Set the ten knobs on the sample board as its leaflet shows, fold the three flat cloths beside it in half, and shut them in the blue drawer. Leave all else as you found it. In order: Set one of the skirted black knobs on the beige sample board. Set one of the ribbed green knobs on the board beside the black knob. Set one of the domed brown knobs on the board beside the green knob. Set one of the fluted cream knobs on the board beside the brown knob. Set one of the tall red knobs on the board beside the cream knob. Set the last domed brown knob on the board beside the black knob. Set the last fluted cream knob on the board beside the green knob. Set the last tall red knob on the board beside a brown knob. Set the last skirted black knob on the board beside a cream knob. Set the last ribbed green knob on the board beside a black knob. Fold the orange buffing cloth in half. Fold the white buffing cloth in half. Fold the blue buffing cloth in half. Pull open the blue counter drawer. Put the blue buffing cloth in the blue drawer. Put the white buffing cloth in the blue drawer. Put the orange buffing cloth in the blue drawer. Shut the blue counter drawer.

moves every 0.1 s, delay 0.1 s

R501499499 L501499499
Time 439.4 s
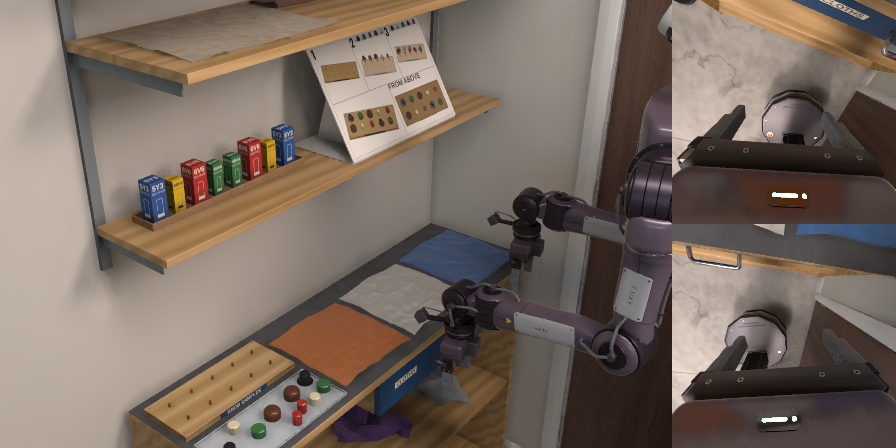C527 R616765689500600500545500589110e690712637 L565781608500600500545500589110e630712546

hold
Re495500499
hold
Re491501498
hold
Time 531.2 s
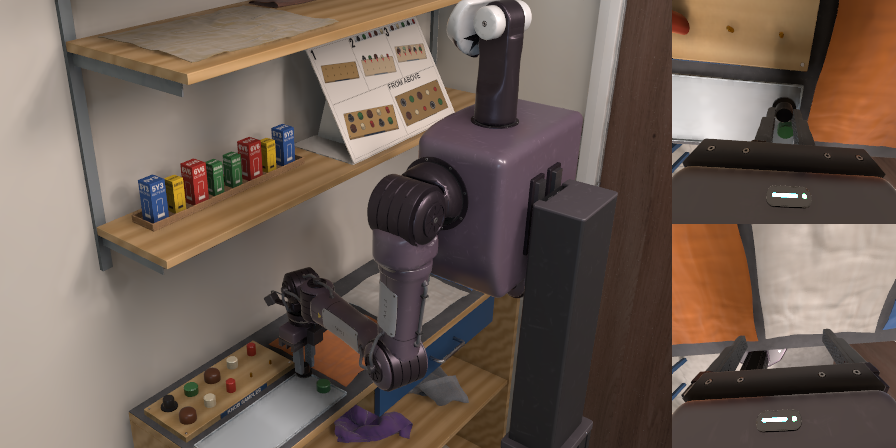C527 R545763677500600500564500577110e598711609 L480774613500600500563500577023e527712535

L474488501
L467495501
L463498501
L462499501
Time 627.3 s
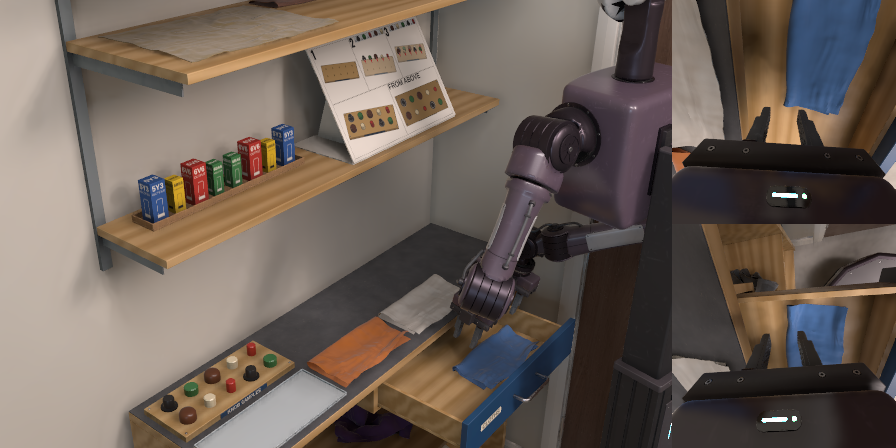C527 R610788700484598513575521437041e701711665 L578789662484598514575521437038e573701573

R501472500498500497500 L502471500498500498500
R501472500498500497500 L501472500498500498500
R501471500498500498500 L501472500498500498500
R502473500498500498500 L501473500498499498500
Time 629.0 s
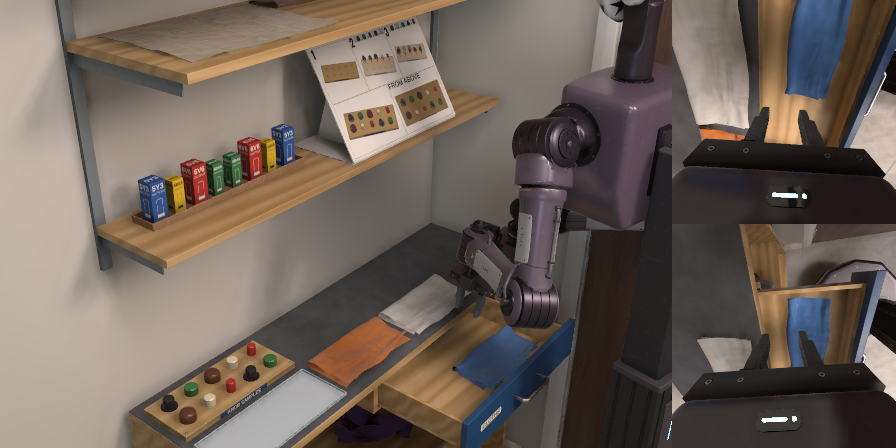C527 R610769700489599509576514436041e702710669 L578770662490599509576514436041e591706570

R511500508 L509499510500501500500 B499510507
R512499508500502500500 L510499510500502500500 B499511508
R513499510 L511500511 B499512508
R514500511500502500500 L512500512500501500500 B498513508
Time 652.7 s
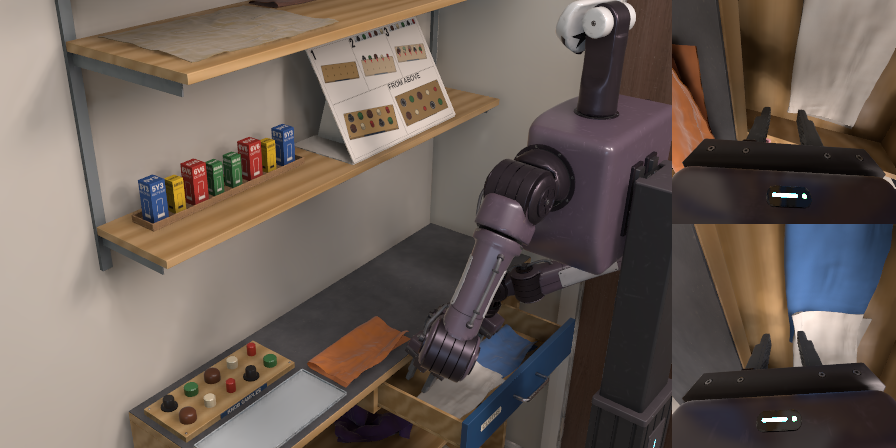C527 R579795668474594521572533439038e678716648 L546796629475595521573533439037e551707535

R499473500496500497500 L500472500497500496500
R500474499496500497500 L500472499497500497500
R499473499496500497500 L500472499496500497500
R500475498496500497500 L499473499496500496500
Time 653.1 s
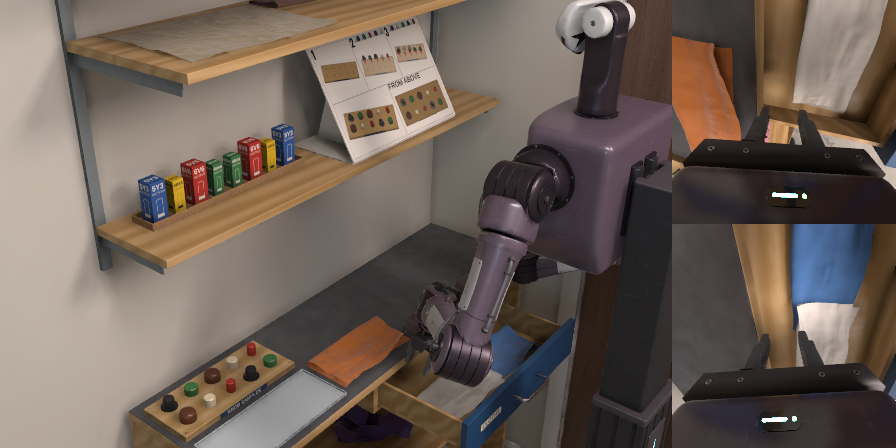C527 R578783668479597514574526438041e677716648 L545783629481597517574526438040e560710533

R500481500497499498500 L499480499
R500488500498500499500 L500488499499500499500
R500494499499500499500
hold
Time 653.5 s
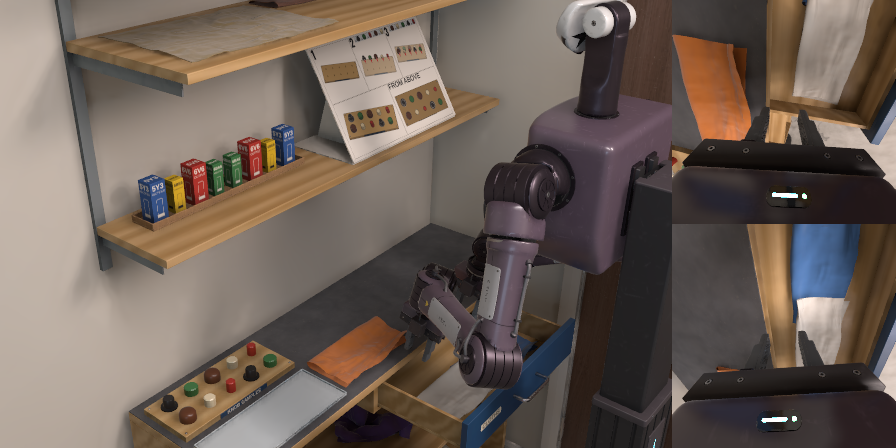C527 R578776668481598510575521437041e676716647 L545776629484598514575521437040e569713535

hold
hold
hold
Re502500506
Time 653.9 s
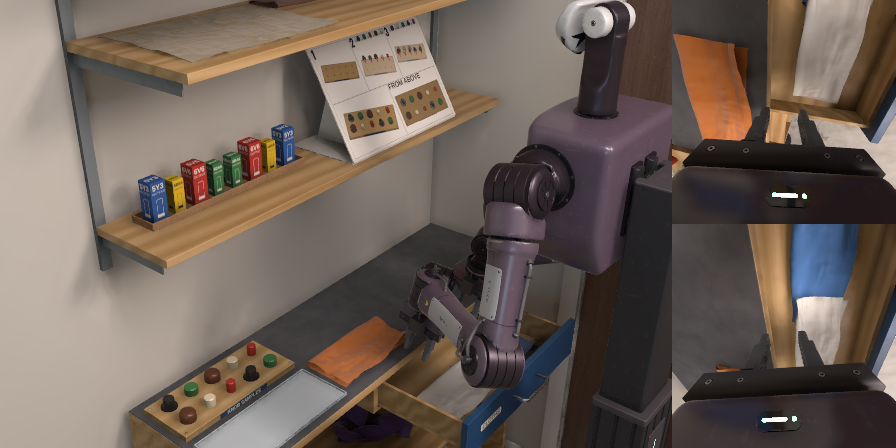C527 R577776668482598510575521437041e676716647 L545776629484598514575521437040e569713535

Re504499510
Re503499510 L501499500
Re502499509
Re500500510
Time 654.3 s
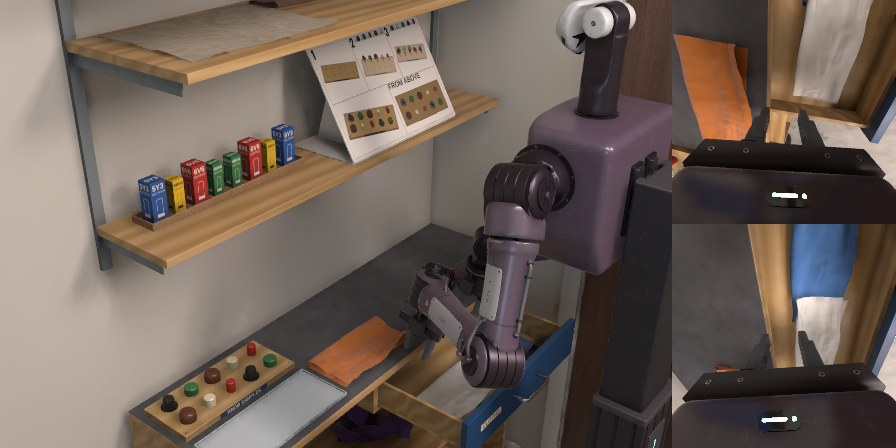C527 R578776668482598511575521438041e677716652 L545776629484598514575521437040e569713536

hold
Re498500510
Re496499514
Re495499513
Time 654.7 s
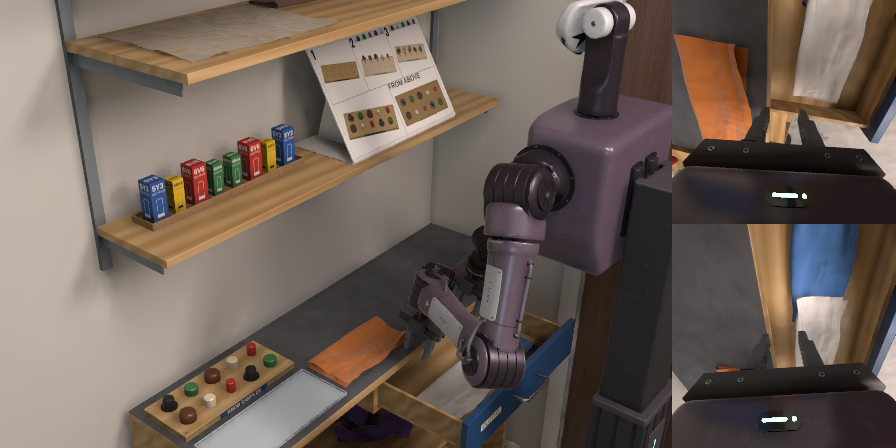C527 R578776668482598511575521438041e677716658 L545776629484598514575521437040e569713536

Re495500512
R500500499e493500512
R497500499e490502507 L497499499499500500500
R492499499499500500500e487504499 L492499499
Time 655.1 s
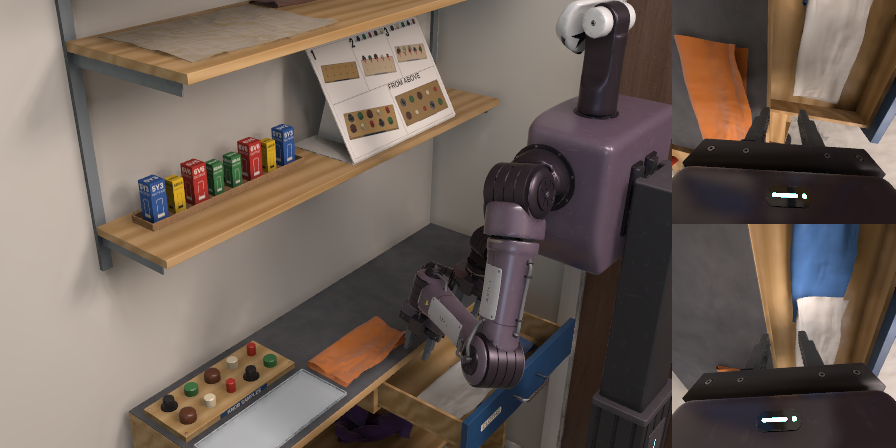C527 R577776668482598510575521438041e675715662 L544776629484598514575521437040e569713536

R482498499498500500500e478507491 L483498500499500499500
R473497500497500499500e469508488 L474497501499500498500
R470497499497500499500e465506488 L470497501499500498500
R470497500497500500500 L470498501498500498500
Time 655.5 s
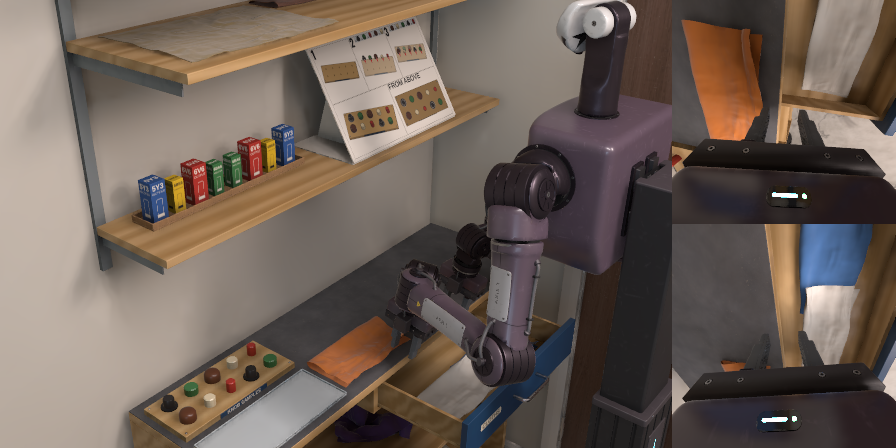C527 R566775668483598507575517437041e662718659 L533775629487598512575518437040e576717544

R470497500497499500500 L471497501498500498500
R470497500498499499500 L471496501498500499500
R470496499498500499500 L471497501498500499500
R470496499497500500500 L470497501
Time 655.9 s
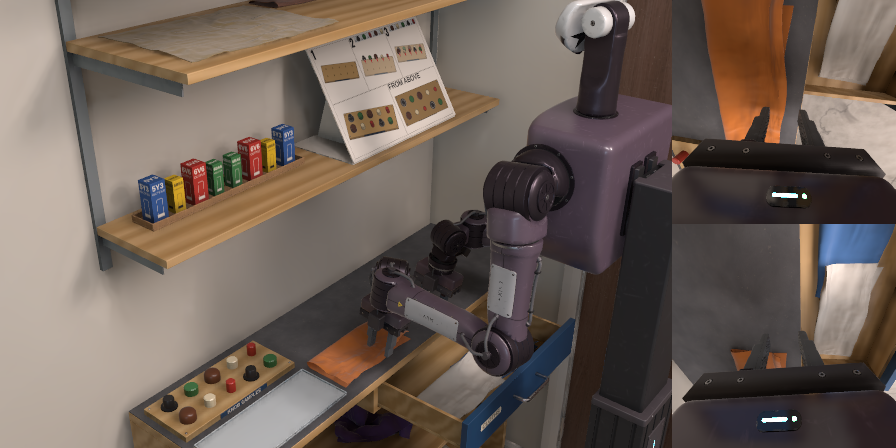C527 R552774668484599502576514437041e647719656 L520774629490599509576514436040e577719558

R470497500497500500500 L470496500499500499500
R471497500497500500500 L471496500498500498500
R471497500497500500500 L471497502498499498500
R471498500497500499500 L471498502498500499500
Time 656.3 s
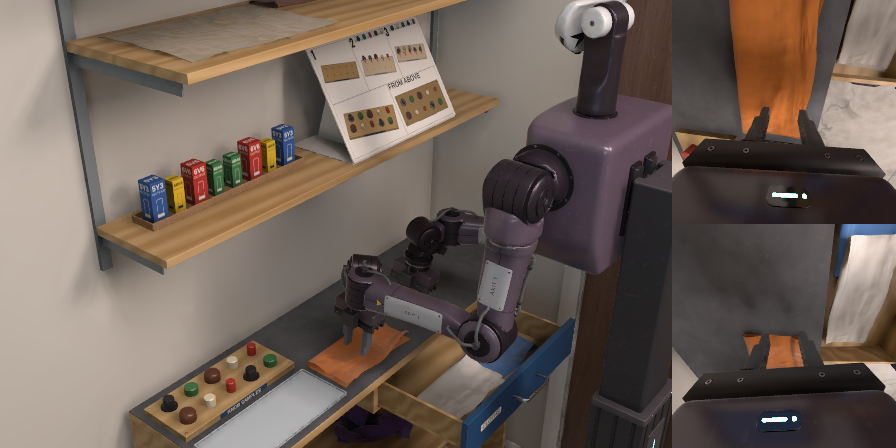C527 R540773667485599498576510436041e636717656 L508773630492599507576510436040e573719566

R472501502497500499500e465485512 L472502502498500498500
R473506503497500498500e464482516 L473506503497500497500
R474510504497500497500e462477516 L474509504497500497500
R475511505497500497500e461472516 L476511505497500497500
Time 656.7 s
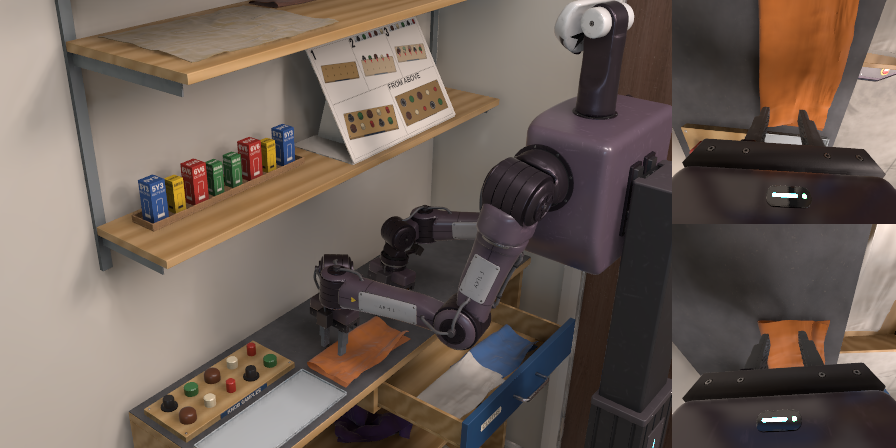C527 R527775668488599493577505436041e621710661 L495775631497600503576505436040e561717573

R482508504498500498500e467474513 L482508503498500498500
R491505502499500499500e478481508 L490504502499500499500
R498501501499500500500e488489504 L497501501
hold
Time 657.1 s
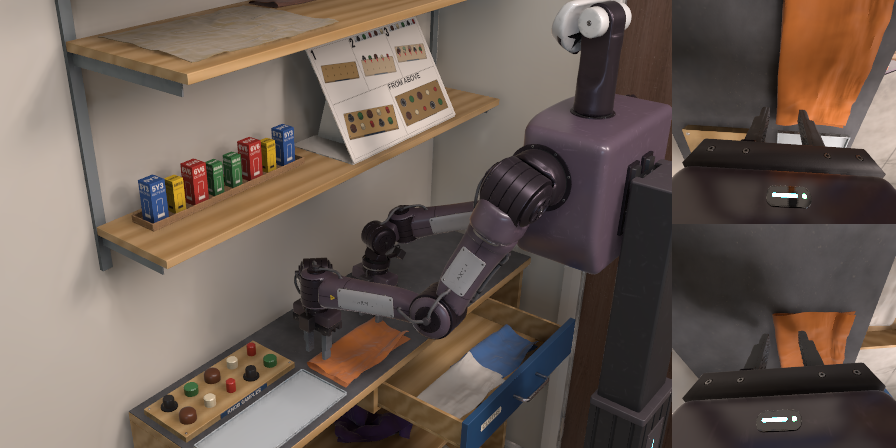C527 R519779670492599490577500436041e608701665 L487779632500600500577500436040e551712576

R503499500500500500500
hold
hold
hold
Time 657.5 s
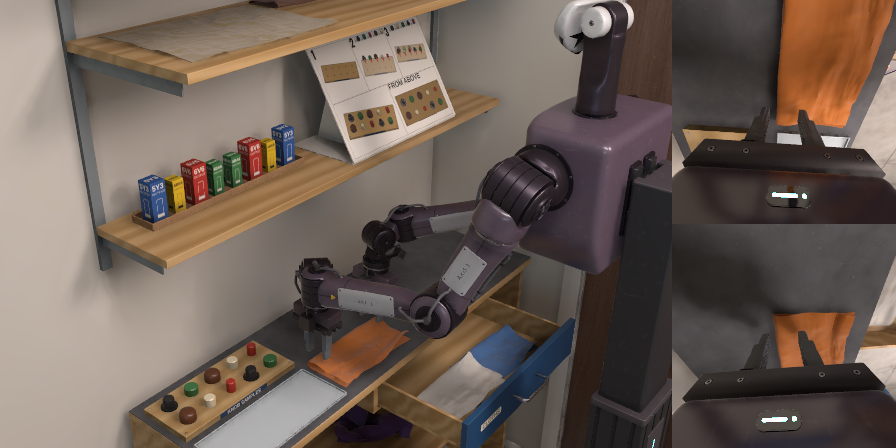C527 R519779670492599490577500436041e607700666 L487779632500600500577500436040e550712576

hold
L502498500
R503498500
L502498500
hold
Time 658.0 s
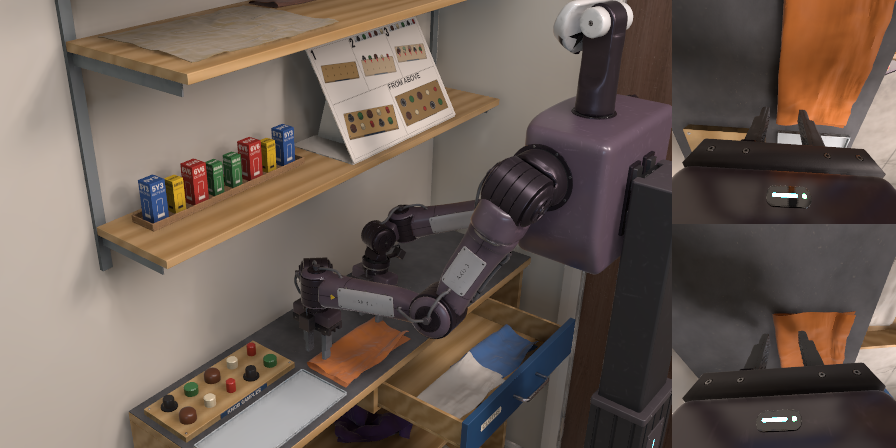C527 R519779670492599490577500436041e608700666 L487779632500600501577500436040e550712576

hold
R502500499 L502501500
R502502499 L502503500
R502506500 L502505500
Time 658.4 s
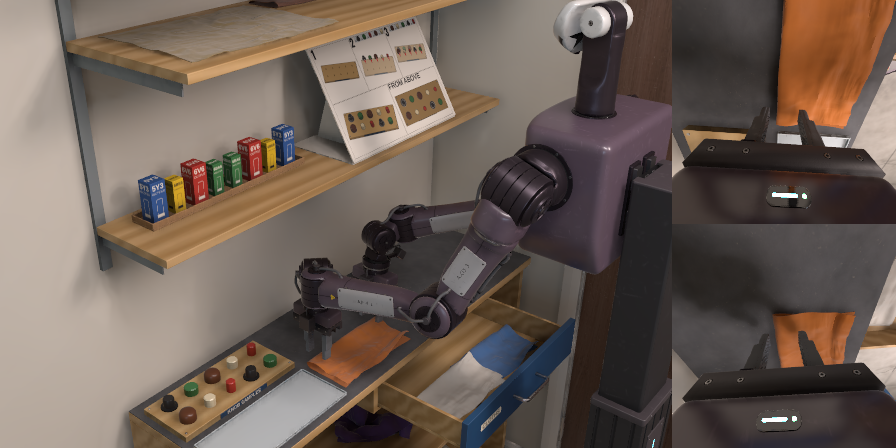C527 R520779670492599490577500436041e608700666 L488780632500600500577500436040e550712576

R502509500 L501508499
R503510499 L502510499
R503509499 L502509500
R502506500 L502506499
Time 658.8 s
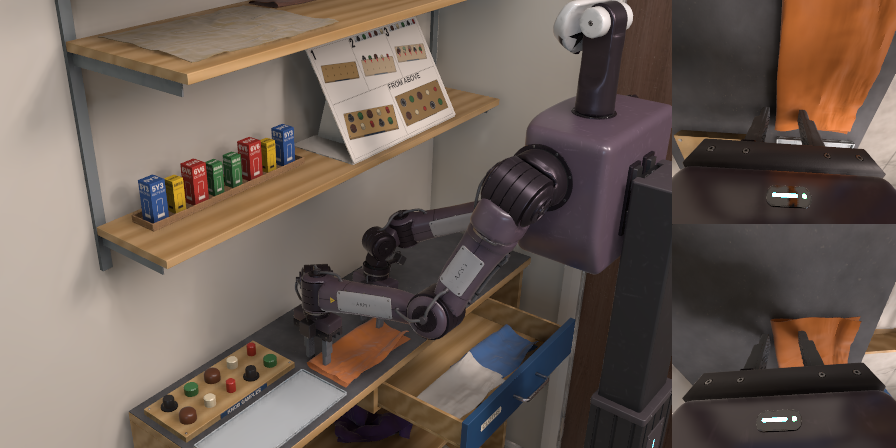C527 R520784670492599490577500436041e607699666 L488784632500600500577500436040e549712574

R502503500 L502503499
L502501500
hold
hold
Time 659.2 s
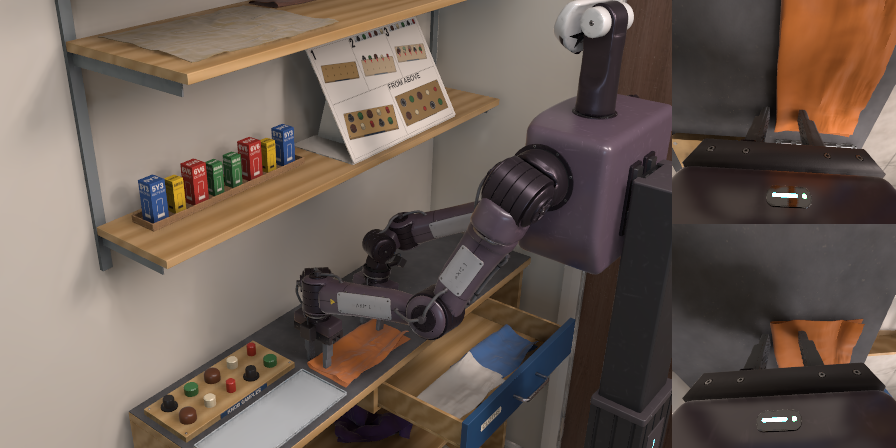C527 R520785670492599490577500436041e606699666 L488785632500600500577500436040e548712574

R503501499500500500497 L502500499500500500497
R504501498 L503500498500500500492
R505501498500500500492 L504500498
R506501497500500500487 L505500498500500500487
L505500498
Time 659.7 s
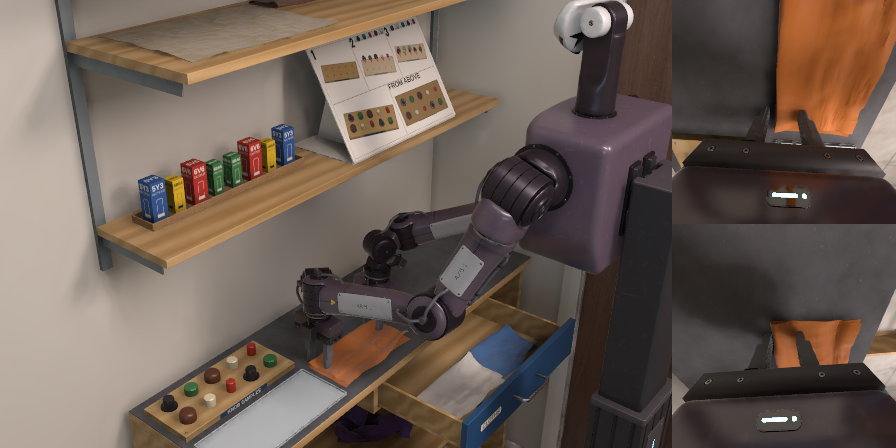C527 R521785669492599490577500436027e607700665 L489785631500600500576500436028e549712573

R504501498500500500495 L503500499500500500495
R505501498 L503500498
R505501498500500500495 L503500498500500500493
R506501497 L504500498
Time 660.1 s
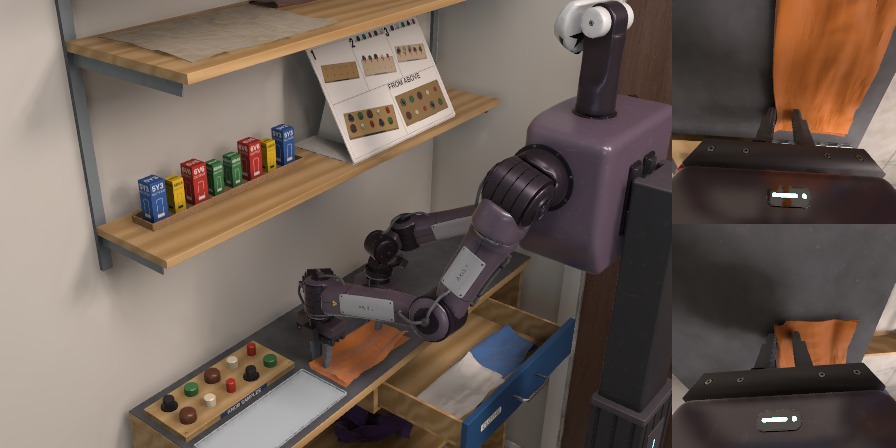C527 R521785668492599490577500436017e608701665 L489785631500600500576500436017e550712573

R506501498500500500495 L504500497500500500495
R506501498 L504500497
R505501498500500500494 L504500497500500500494
R506501498500500500494 L504500497500500500494
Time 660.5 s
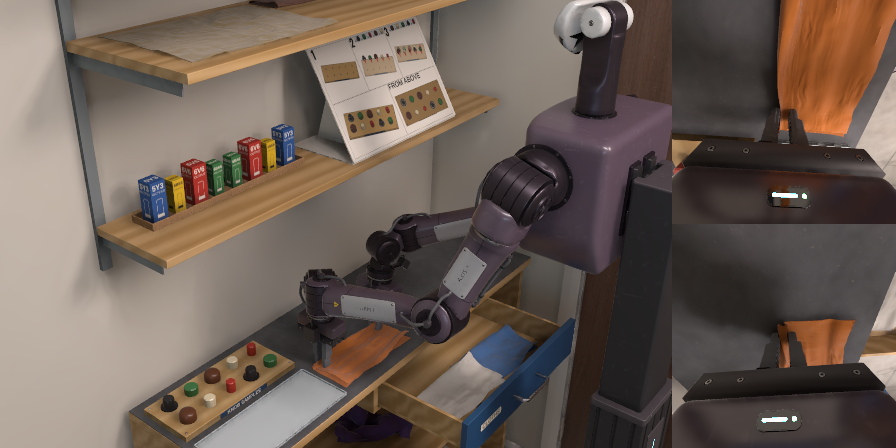C527 R522785668492599490577500436007e610702665 L490785631500600501576501436007e551713572

R506501498 L506502495
hold
R505501499
R505501500500500499490 L503502497499499499490
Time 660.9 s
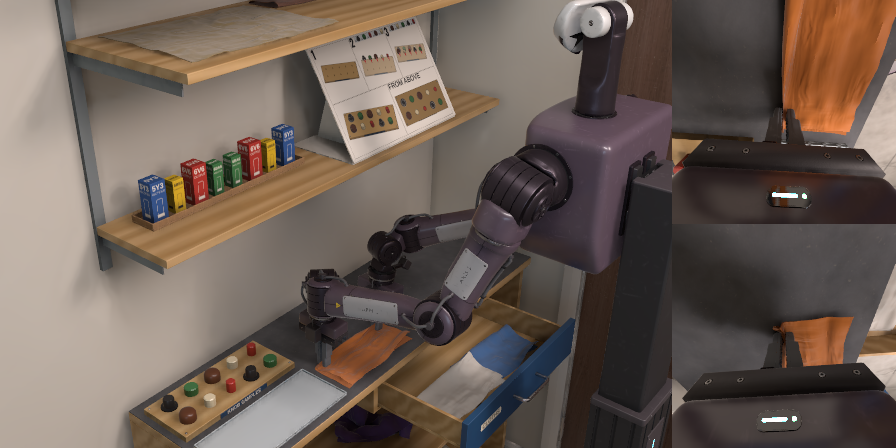C527 R523785667491599490577501436006e611703664 L491785630499600501576501435005e552713572

hold
L502502498499500500500
hold
hold
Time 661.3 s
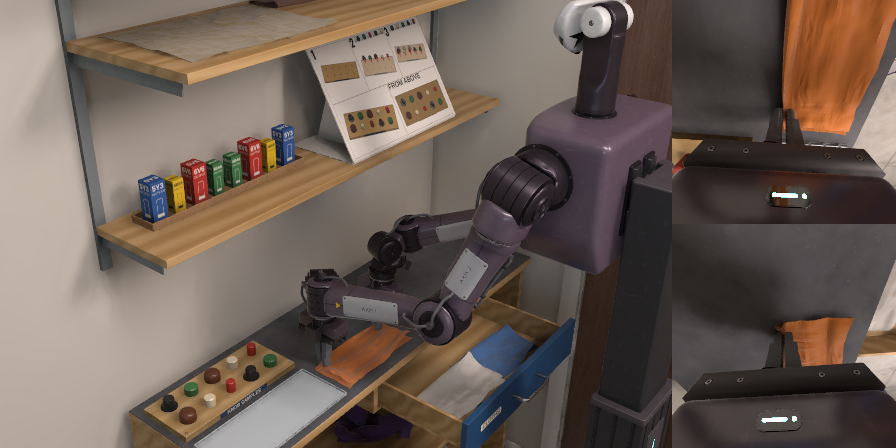C527 R523785667491599490577500436003e611703664 L491784630500600501577501436003e552713572

hold
hold
hold
R503501501500500500500 Le503502501
Le509504502
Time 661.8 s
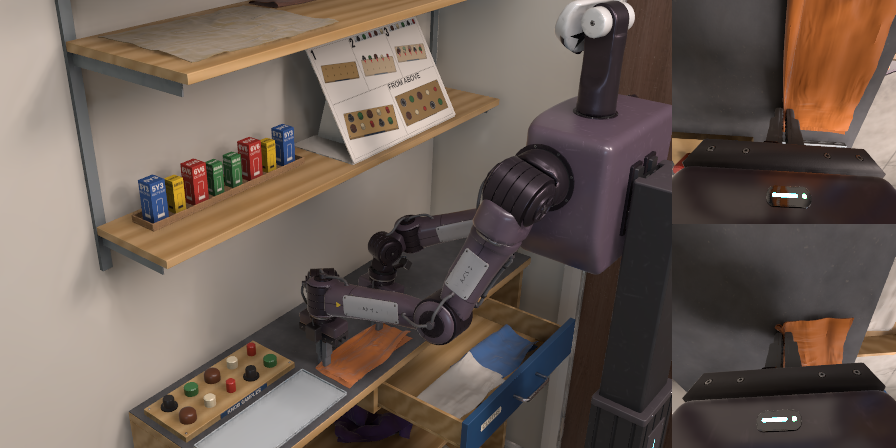C527 R523785667491599490577500436003e611703664 L491784630500600501576500436003e553714572

Le511504502
Le510503502
Le509503502
Le508502502
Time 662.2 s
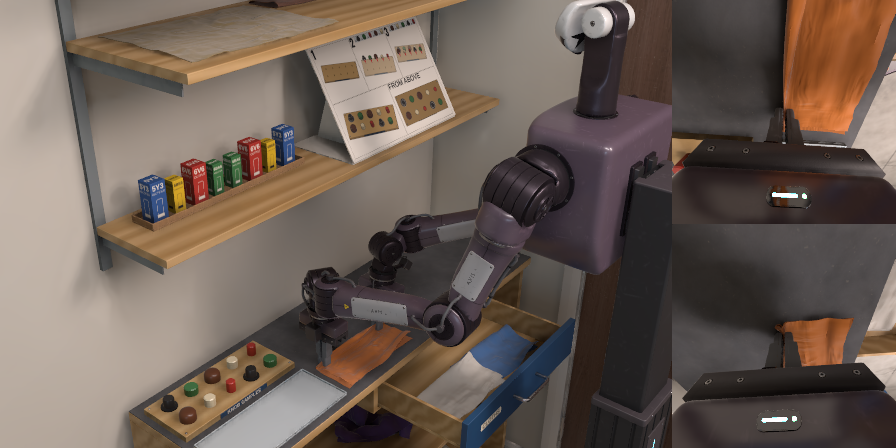C527 R523785667491599490577501436003e611703664 L491784630500600501577500436003e558716574

L502503498
R503498500 L502501497e506502500
R504494500501500500500 L503497496500500501500e507503498
R506487498502500502500 L505490496502500502500
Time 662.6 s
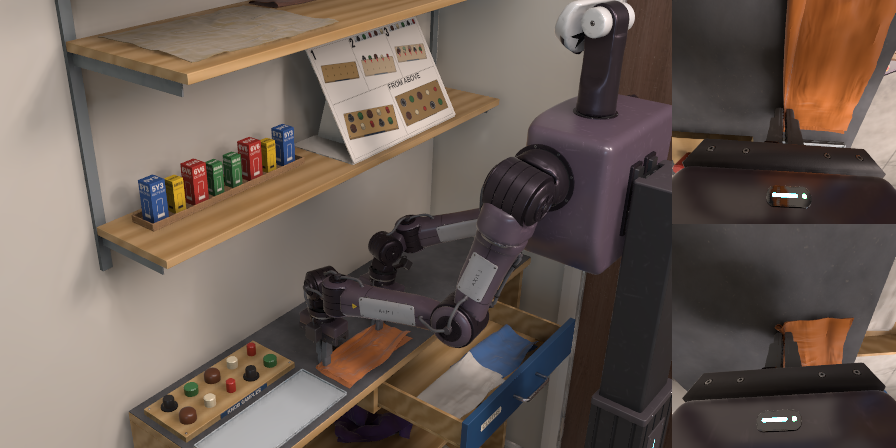C527 R523784666491599490577501436003e611703664 L491784630500600501577500436003e561716574

R507481496503500503500e518513492 L505482495503500504500
R510478495503500503500e518512491 L508478492502500504500
R512479493503500503500e516509495 L510478491502500503500
R512480493503500503500e514508496 L511479491503499503500
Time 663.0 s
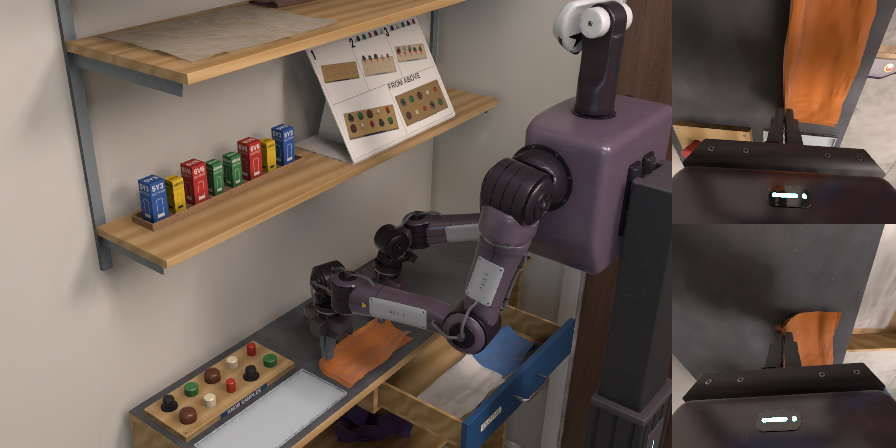C527 R526776664486599494577507436003e621710661 L494776627495600504576507436002e570718570

R512481493502500503500e515509492 L511480491502499504500
R513483491502500503500e516509488 L512482490502500503500
R514485489503500502500e518509488 L513484488502500503500
R515486488503500502500e518508489 L514486486502500503500
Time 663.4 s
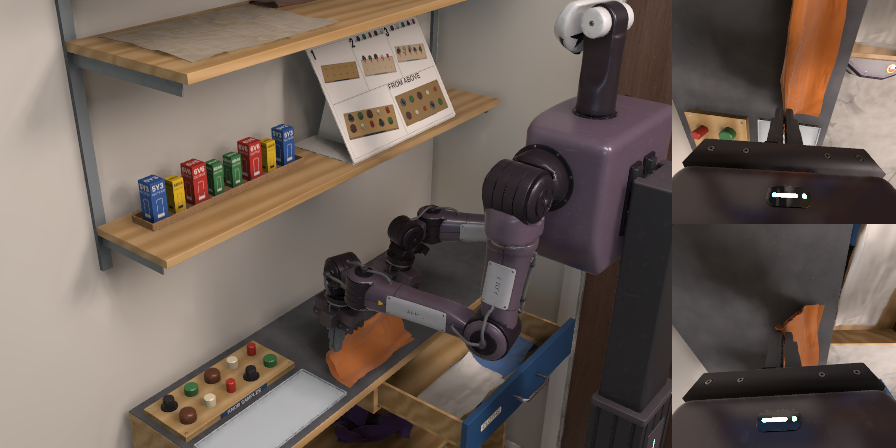C527 R531768660482598498576513437003e629715656 L499768623491599509576513436002e579719567

R516487488502500502500e519507490 L516486486502500503500
R517488489502500502500e520506492 L516487486502500502500
R517489488502500502500e520506494 L516489487501500502500
R517492488502501501500e519505496 L517492487501500502500
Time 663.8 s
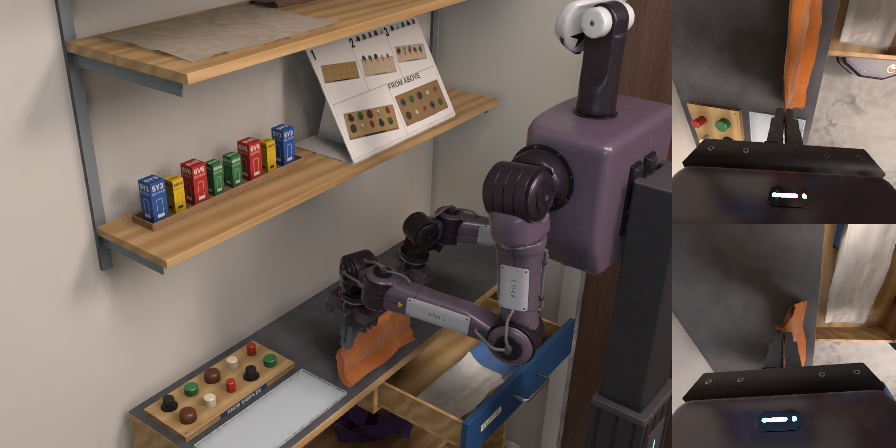C527 R537763655479598501576517437003e636717652 L505763618487598512575517437002e587719565

R519496488 L518496486
R520499487501500500500 L519498485
R521500487502500499500 L520500485
R521500487 L521500485
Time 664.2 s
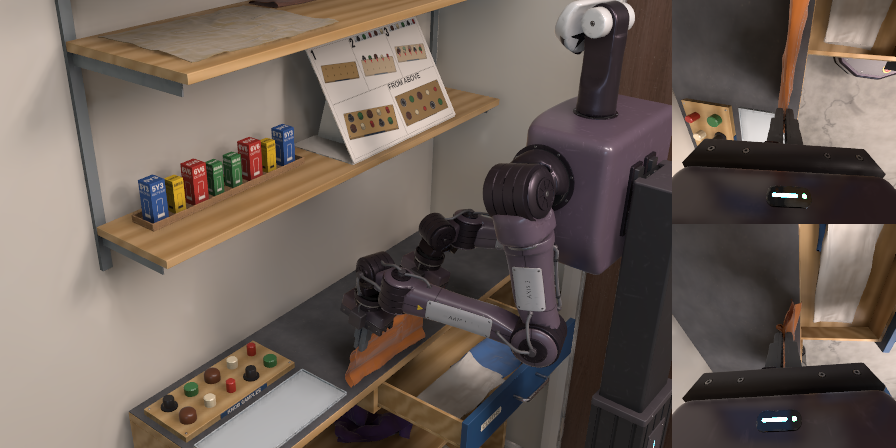C527 R546761649478597503575519437003e647719651 L514761611486598513575519437002e599717559

R521501488501500499500 L521500486
R521502490501500499500 L521501489
R522502493501501499500 L521502492
R522502499501501498500e520500506 L522502497499499500500
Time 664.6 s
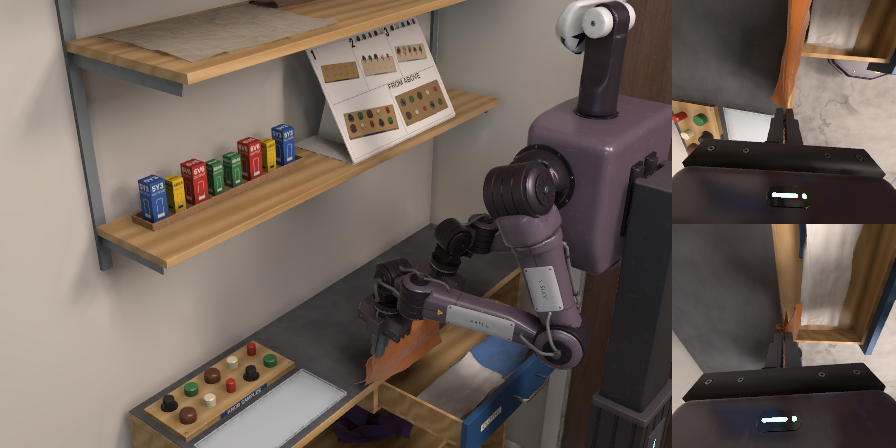C527 R555761644479598505575519437003e655719653 L523762606486598513575519437002e607714552

R524503503501500498500e521499505 L523503503499500499500
R525504505501500498500 L523504505499500499500
R524504507501500498500 L524504506
R524504507501500498500 L524504505499500499500
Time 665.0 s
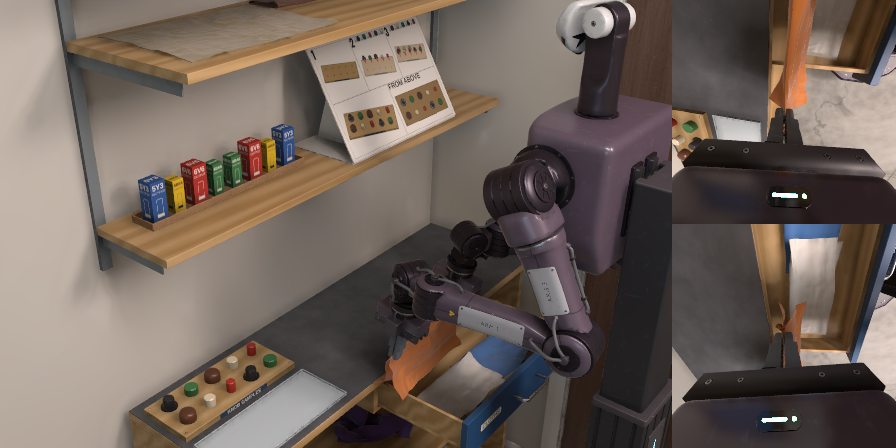C527 R565763645482598506576517437003e664719654 L533763608487598511576517437002e605711540

R524504506501501498500 L524504505
R524504506501501497500 L524503505499500499500
R524504506 L524503505
R524503506501500498500 L524504505499500499500
